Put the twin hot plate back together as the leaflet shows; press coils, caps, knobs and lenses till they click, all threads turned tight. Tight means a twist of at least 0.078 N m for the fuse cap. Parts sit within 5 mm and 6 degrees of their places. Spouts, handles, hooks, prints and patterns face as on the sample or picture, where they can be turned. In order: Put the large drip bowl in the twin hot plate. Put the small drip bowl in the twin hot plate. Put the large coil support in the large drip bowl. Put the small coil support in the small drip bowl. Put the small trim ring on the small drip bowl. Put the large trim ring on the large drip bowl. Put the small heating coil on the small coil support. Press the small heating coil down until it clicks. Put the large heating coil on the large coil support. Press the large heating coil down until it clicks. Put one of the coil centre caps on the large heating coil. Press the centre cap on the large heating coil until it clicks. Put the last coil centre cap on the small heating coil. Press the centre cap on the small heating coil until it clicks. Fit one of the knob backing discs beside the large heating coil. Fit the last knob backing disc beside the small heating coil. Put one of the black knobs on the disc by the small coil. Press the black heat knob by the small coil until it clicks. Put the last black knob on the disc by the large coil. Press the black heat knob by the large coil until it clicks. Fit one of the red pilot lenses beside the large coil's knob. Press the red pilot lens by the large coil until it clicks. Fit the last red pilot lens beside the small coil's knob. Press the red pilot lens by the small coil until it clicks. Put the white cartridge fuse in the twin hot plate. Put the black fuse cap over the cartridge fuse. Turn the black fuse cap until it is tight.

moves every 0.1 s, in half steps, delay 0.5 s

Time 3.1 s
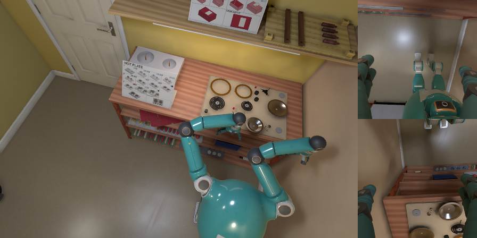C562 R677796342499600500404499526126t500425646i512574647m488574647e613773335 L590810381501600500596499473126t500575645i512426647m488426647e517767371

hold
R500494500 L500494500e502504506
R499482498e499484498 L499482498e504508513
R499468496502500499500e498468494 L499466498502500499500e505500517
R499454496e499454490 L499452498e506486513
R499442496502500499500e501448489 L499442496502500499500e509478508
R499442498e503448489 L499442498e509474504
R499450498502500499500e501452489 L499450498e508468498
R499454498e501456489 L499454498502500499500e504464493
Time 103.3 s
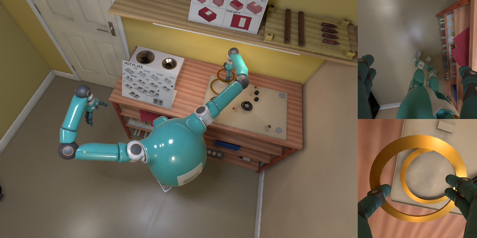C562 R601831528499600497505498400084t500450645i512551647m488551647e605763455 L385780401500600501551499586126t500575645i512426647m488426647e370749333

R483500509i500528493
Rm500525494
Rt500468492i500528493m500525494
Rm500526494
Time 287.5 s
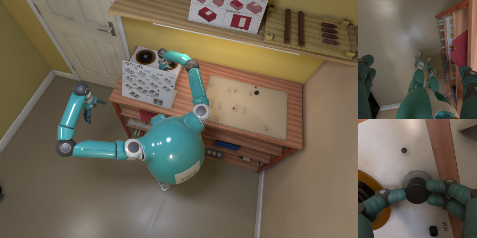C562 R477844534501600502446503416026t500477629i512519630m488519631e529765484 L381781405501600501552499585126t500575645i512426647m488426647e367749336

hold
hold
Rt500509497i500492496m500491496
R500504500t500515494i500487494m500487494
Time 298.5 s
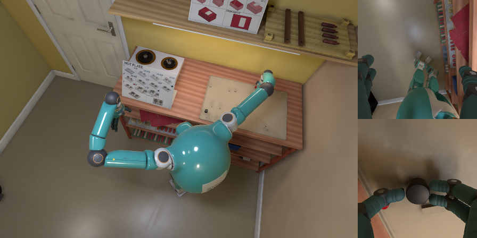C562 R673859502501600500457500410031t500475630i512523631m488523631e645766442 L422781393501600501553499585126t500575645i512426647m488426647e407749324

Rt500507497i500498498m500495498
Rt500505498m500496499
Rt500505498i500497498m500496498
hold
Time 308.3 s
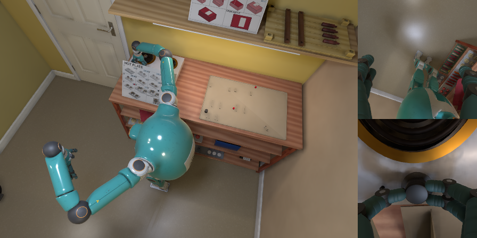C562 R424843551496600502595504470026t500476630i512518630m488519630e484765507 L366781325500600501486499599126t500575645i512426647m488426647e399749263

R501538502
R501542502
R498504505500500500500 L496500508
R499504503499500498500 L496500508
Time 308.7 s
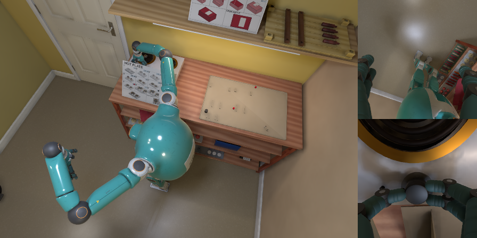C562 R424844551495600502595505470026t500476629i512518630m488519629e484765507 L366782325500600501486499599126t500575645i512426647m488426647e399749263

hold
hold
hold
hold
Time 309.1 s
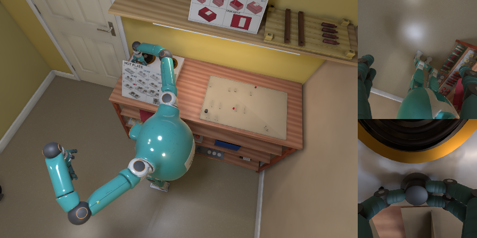C562 R424844551495600502595505470026t500476628i512518629m488519629e484765507 L366782325500600501486499599126t500575645i512426647m488426647e399749263

R500504500499498498500t500518491i500485493m500484493
R500502500t500508496i500493497m500493497
Rt500499500i500501500m500501500
R500502500t500498500i500502500m500502500
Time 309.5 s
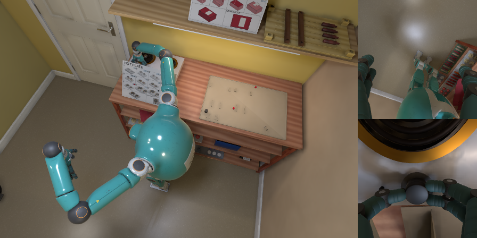C562 R424844551496600502595505470026t500476629i512519630m488519630e484765507 L366782325500600501486499599126t500575645i512426647m488426647e399749263

Rt500497500i500503500m500503500
Rt500496500i500504500m500504500
Rt500494500i500508500m500508500
R500500500t500496500m500506500
Rt500498500
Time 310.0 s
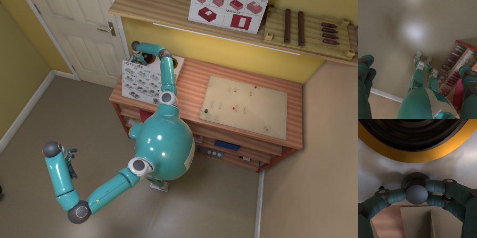C562 R424844551497600501595504470026t500476629i512519630m488519630e484765507 L366782326500600501486499599126t500575645i512426647m488426647e399749263

Rt500496501i500499500m500499500
R500488500t500501500
R500468500t500505500i500500501m500500501
R500454500t500508499i500499500m500499500
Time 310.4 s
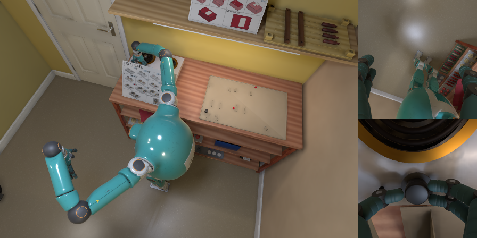C562 R424844551497600502595504470035t500472629i512523630m488524630e484765507 L366782326500600501486499599126t500575645i512426647m488426647e399749263

R500452500t500502500m500500501
R500466500t500502499i500497499m500497499
R500484500t500504498i500495498m500495498
Rt500501500i500499500m500498499
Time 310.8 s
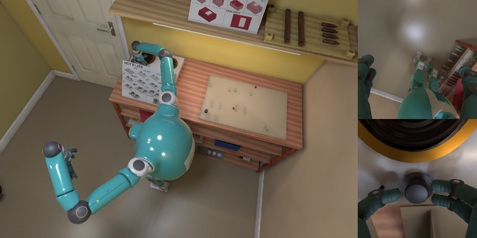C562 R424843551497600501595504470042t500468630i512526630m488527630e484765507 L366782326500600501486499599126t500575645i512426647m488426647e399749263

Rt500499501i500502501m500501501
hold
Ri500502501m500502501
hold
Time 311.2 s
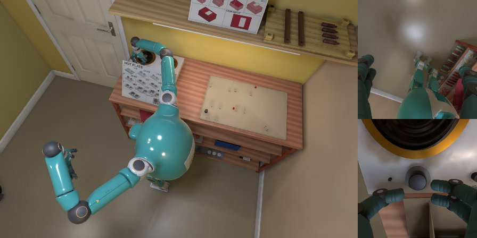C562 R424833551496600502595504471035t500473629i512525630m488526631e486762507 L366782326500600501486499599126t500575645i512426647m488426647e399749263

R500502500
hold
R500502500
hold
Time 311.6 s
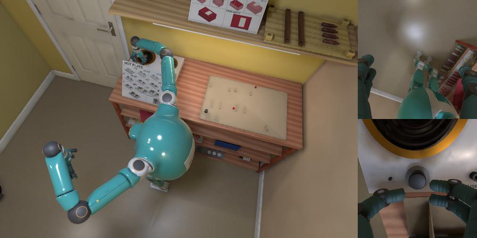C562 R424833551497600502595504471034t500474629i512525631m488525631e486762507 L366782326500600501486499599126t500575645i512426647m488426647e399749263

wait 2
Rt500494507i500507507m500507507
Rt500478516i500522515m500522515
Rt500466517i500534516m500534516
Rt500461509i500537509m500537509
Rt500474503
Rt500487499i500512500m500512500
Rt500493499i500508499m500508499
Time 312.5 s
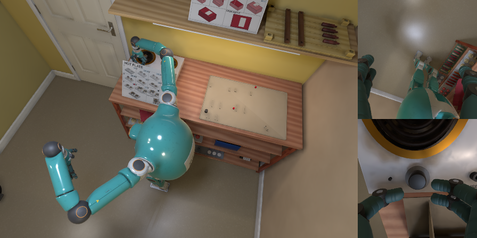C562 R424833551497600502595504471042t500470633i512529635m488529635e486762507 L366782326500600501486499599126t500575645i512426647m488426647e399749263

hold
R500498500t500503499i500496499m500496499
R499484496t500511500i500488500m500488500
R497472491
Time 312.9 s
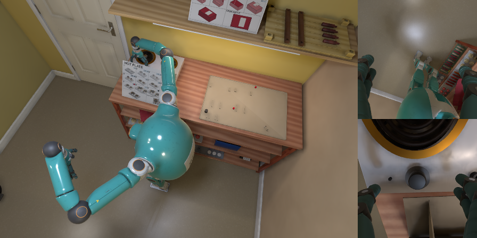C562 R424833551497600502595504471121t500430647i512568647m488568647e486762507 L366782326500600501486499599126t500575645i512426647m488426647e399749263

R492476471t500510499i500489499m500489499
R489488457t500507499i500489499m500489499
R487494458t500506500i500489500m500489500
R492498471t500506500i500487500m500487500
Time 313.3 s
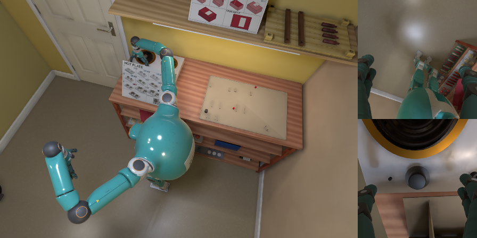C562 R424833551497600502595504471124t500429646i512570647m488570647e486762507 L366782326500600501486499599126t500575645i512426647m488426647e399749263

R496500484t500506500i500487501m500487501
Rt500508500i500488500m500488500
R500500500498500501500t500508500i500488500m500488500
Rt500509500i500488500m500488500
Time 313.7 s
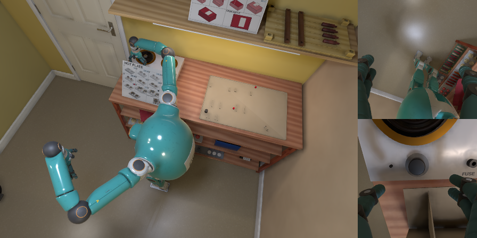C562 R422828545497600502596504471097t500441646i512555646m488555646e488760506 L366782326500600501486499599126t500575645i512426647m488426647e399749263

Rt500509500i500488500m500488500
Rt500509500i500488500m500488500
Rt500509500i500489500m500489500 B494499493
Rt500512500i500495500m500495500 B482496480
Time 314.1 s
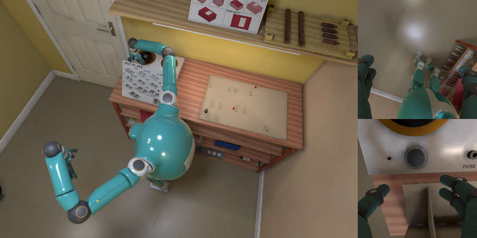C562 R422828542497600502595504471075t500448646i512541647m488541647e490759506 L366782326500600501486499599126t500575645i512426647m488426647e399749263

Rt500512500i500496500m500496500 B467493465
Rt500512500 B454492452
Rt500502499i500497499m500497499 B445491444
Rt500504499i500494499m500495499 B443490441
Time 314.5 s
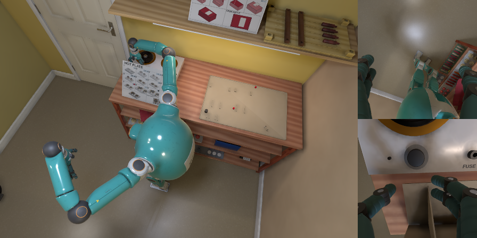C562 R422828542497600501595504470051t500459646i512527647m488527647e489759506 L365782326500600501486499599126t500575645i512426647m488426647e399749263

Rt500505500i500499500m500499500 B446491443
Rt500506499i500498499m500497499 B453492450
Rt500501500i500502500m500502500 B464494461
Rt500502500 B478496476
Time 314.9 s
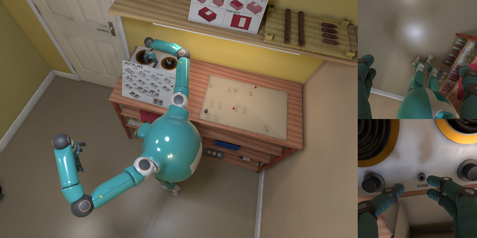C562 R458828545497600501591503460033t500472646i512522647m488522647e515759502 L377782337500600501497499600126t500575645i512426647m488426647e402749269

Ri500502501m500502501 B491498489
B492495489
B481488477
B467480461
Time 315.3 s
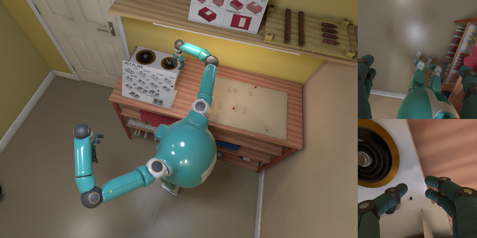C562 R509828540497600502584504445025t500477645i512519646m488519646e560759489 L396782348500600501513499599126t500575645i512426647m488426647e409749278

B455475449
B449472442
B448472441
B453475445
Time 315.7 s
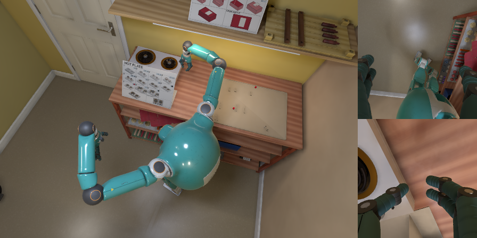C562 R521828539498600502581503441026t500478645i512521647m488521647e574759484 L399783353501600501518499598126t500575645i512426647m488426647e412749281

B461479454
B471484466
B484491482
hold
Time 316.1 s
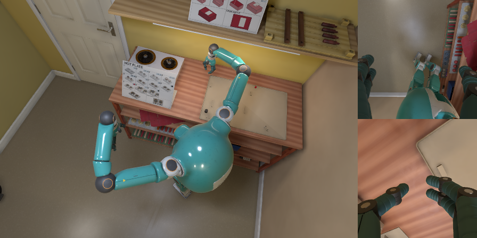C562 R574828532497600503571504429026t500478645i512521647m488521647e611759472 L423781367500600501533499594126t500575645i512426647m488426647e421749294

hold
hold
hold
hold
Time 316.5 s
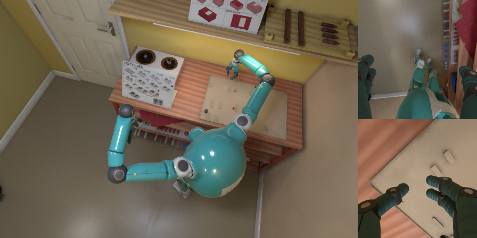C562 R613828520497600503561504421026t500478645i512521647m488521647e645759454 L443781375500600501545499589126t500575645i512426647m488426647e433749305

R503500500
hold
hold
hold
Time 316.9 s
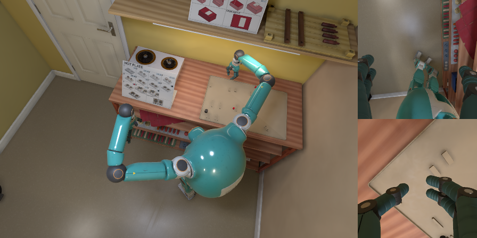C562 R611828521498600503561503421026t500478645i512521647m488521647e647759453 L441782376501600500545499589126t500575645i512426647m488426647e434749305

hold
R520506502500498500500
R542512503500496500500
R568516496498490499500
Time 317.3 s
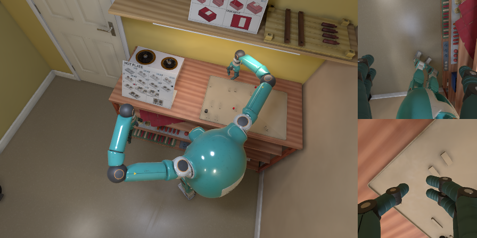C562 R612828521498600503561504421026t500478645i512521647m488521647e647759453 L442782376501600501545499589126t500575645i512426647m488426647e434749305

R589520491498484499500
R607522487498478499500
R615522485498474499500
R620522486498472499500
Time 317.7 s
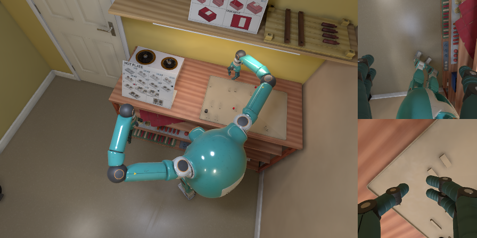C562 R615829521498600503562504422026t500478645i512521647m488521647e648760452 L442782376500600501545499589126t500575645i512426647m488426647e434749305

R620520486497472498500
R615516485498476496500
R607514487500478497500
R587524490498484499500
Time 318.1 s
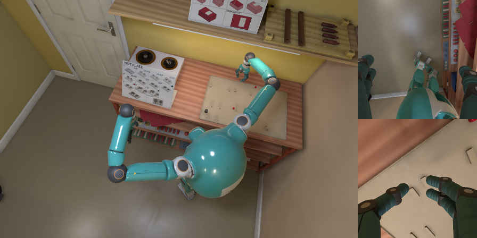C562 R635833519498600502572502431026t500478645i512521647m488521647e654761448 L442782376500600501545499589126t500575645i512426647m488426647e434749305

R563534493498490499500
R534540497
R510536500
R500520500
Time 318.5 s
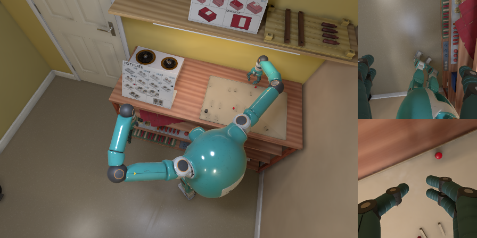C562 R660838516500600500584501445026t500478645i512521647m488521647e659762443 L442782376501600501545499589126t500575645i512426647m488426647e434749305

R501506498
hold
hold
hold
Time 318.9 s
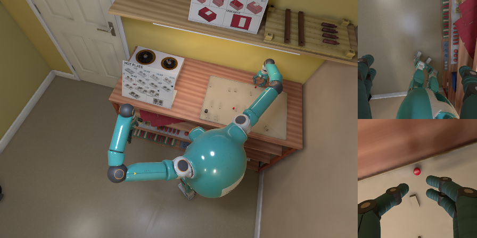C562 R672845515500600499587500451026t500478645i512521647m488521647e659765444 L442782376500600501545499589126t500575645i512426647m488426647e434749305

hold
R499500502
R497498500
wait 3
R502512504
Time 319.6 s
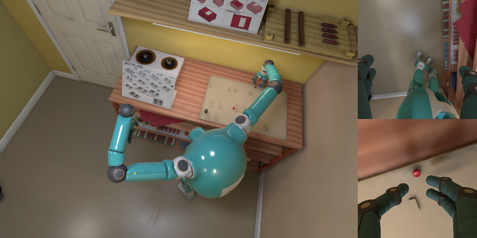C562 R672847515500600500587500451026t500478645i512521647m488521647e659766445 L442782376500600501545499589126t500575645i512426647m488426647e434749305

R504524505
R501532506
R502534504503500500500
R500530503
R502522501
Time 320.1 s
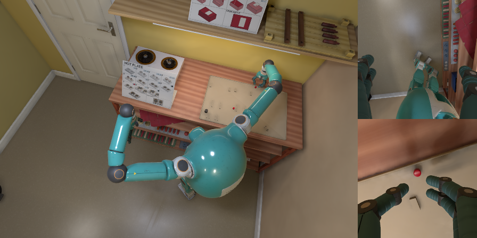C562 R672846515500600500587500451026t500478645i512521647m488521647e659766445 L442782376500600501545499589126t500575645i512426647m488426647e434749305

R502514501
R500508500
R499504502
hold
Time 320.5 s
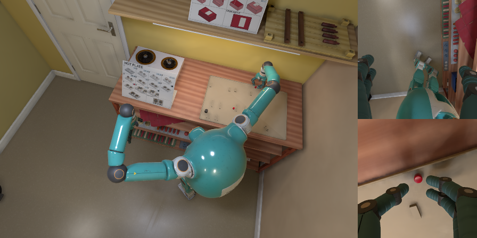C562 R672853516500600500587500451026t500478645i512521647m488521647e657769447 L442782376500600501545499589126t500575645i512426647m488426647e434749305

hold
hold
R500500497t500504500i500495500m500495500
hold
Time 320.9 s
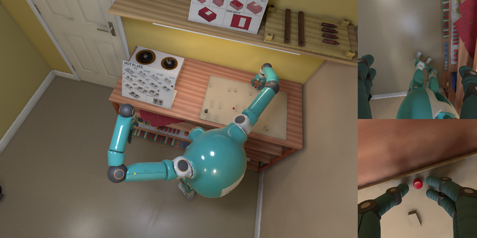C562 R672856516500600501587500450026t500478645i512521647m488521647e657770448 L442782376500600501545499589126t500575645i512426647m488426647e434749305

Rt500504500i500495500m500495500
Rt500504500i500495500m500495500
Rt500504500i500495500m500495500
Rt500504500i500495500m500495500
Rt500504500i500495500m500494500
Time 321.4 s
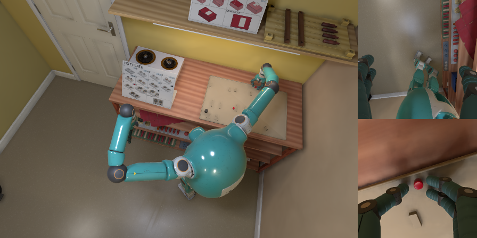C562 R672857516500600501587500450025t500479645i512521647m488521647e657770448 L442782376500600501545499589126t500575645i512426647m488426647e434749305

Rt500502500i500497500m500494500
Rt500499500i500500499m500494500
Ri500500499m500494500
Rt500504499i500495499m500498499
